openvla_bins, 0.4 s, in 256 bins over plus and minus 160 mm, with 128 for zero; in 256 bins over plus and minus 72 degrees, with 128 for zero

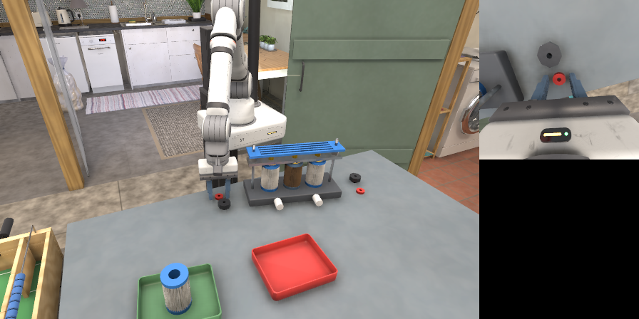R -64 109 935, 0 86 51, -99 8 -14, 41. Camera 583, 0 -86 -51

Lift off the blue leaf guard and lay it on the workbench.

128 92 106 128 118 122 94
